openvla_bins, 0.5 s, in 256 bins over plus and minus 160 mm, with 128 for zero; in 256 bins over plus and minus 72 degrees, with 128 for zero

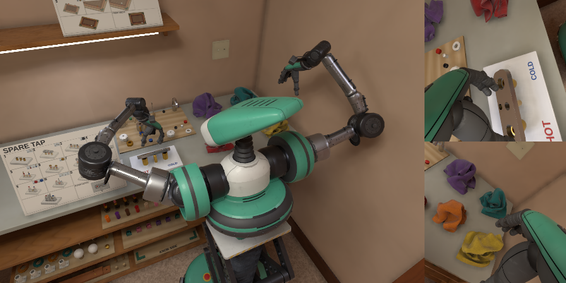R 341 -244 1094, 0 75 66, -40 -60 69, 96, tips 15 -12 123, 21 106 124, 4 106 125, -13 107 122, -28 104 102. L -287 4 1160, -27 87 42, -67 15 -73, 75, tips 15 -2 125, 24 -91 125, 7 -92 126, -10 -40 66, -21 -39 59. Base. Camera 920, 0 -75 -66

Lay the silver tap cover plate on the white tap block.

128 128 128 128 128 128 255 128 128 128 128 128 128 128 128 128 128 128 128 128 128 128 119 117 147 118 82 95 199 128 128 128 128 128 128 128 128 128 128 128 128 128 128 128 128 128 128
